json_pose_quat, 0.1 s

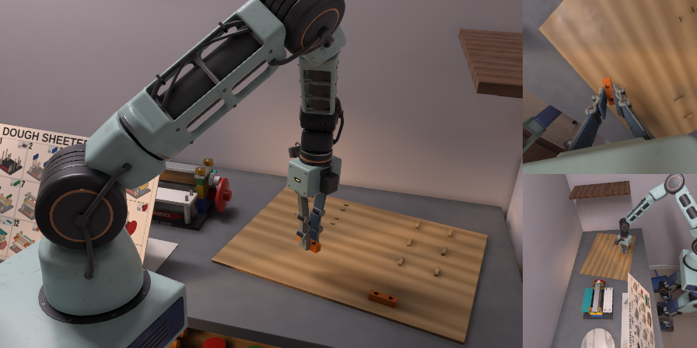R 501 -129 899, 0 1 -100, 93 -36 0, 15. Base. Camera -392 -474 1509, 80 41 -44, 47 -88 2
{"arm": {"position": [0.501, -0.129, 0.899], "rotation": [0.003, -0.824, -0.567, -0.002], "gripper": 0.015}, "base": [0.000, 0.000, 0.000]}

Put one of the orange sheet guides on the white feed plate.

{"arm": {"position": [0.508, -0.079, 0.914], "rotation": [0.003, -0.862, -0.508, -0.002], "gripper": 0.000}}
